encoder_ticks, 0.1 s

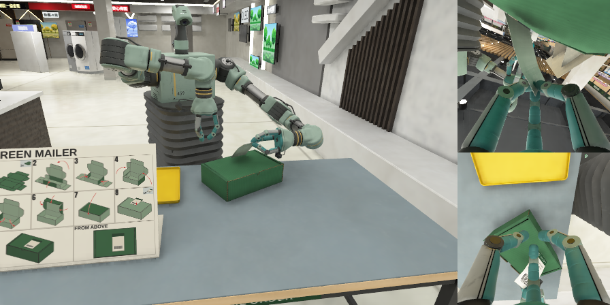R joints 110 25 -106 111 -103 93 108, 440 -80 186, 0 0 -100, -58 81 0, 19, tips 0 -18 147, 15 9 146, -15 9 146. L joints 55 27 -49 55 -74 111 15, 534 84 170, -30 -95 -1, 59 -18 -79, 0, tips 0 11 144, 5 0 145, -5 -1 145. Torso joints 325. Base. Camera 1375 -509 553, -80 46 -39, 49 87 2
3297,2334,845,3308,874,3102,3279,19,0,-18,147,15,9,146,-15,9,146,2679,2360,1489,2672,1208,3308,2223,0,0,11,144,5,0,145,-5,-1,145,325,0,0,2048

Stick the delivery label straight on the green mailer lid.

3264,2268,847,3258,861,3088,3306,20,0,-18,147,15,9,147,-15,8,146,2678,2361,1480,2668,1199,3299,2228,5,0,1,139,-14,8,132,14,7,132,325,0,0,2048
